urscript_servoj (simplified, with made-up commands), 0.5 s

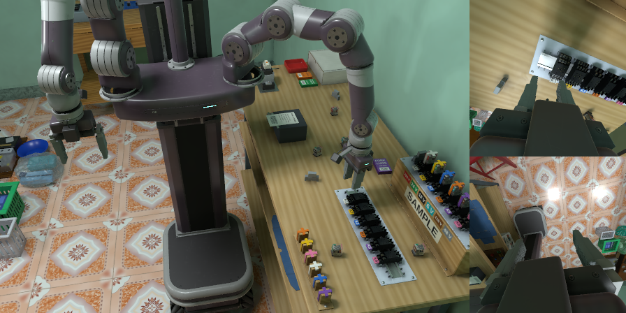R joints 20 -6 33 120 0 33 -20, 306 -278 324, 0 0 -100, 0 -100 0, 94. L joints 52 52 27 87 0 14 48, 302 494 88, 0 0 -100, 98 18 0, 39. Torso joints 850. Base. Camera 1158 10 985, -75 10 -65, 15 99 -3
right: servoj([0.3515, -0.1114, 0.5833, 2.0968, -0.0018, 0.5744, -0.3502])
right: rq_move(0)
left: servoj([0.9011, 0.9116, 0.4670, 1.5165, 0.0075, 0.2434, 0.8430])
left: rq_move(149)
set_torso([0.850])
set_base([0.000, 0.000, 0.0000])

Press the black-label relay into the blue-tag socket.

right: servoj([0.3523, -0.1044, 0.5563, 2.1104, -0.0010, 0.5800, -0.3517])
left: servoj([1.2327, 0.6915, 0.7092, 1.7178, -0.0942, 0.0291, 0.7624])
set_torso([0.846])
